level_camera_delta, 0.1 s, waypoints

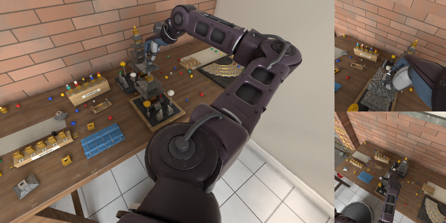R -76 303 521, -34 91 -23, -57 -1 82, 9, tips 14 23 104, 13 51 106, 6 38 52, -8 36 47, -18 35 43. Base. Head -75 49. Camera 1329, 0 75 66, 100 0 0

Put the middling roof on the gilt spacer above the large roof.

R500523500500500500491t501513496i502488496m500500500r500500500l501499501 B500500500 E504500
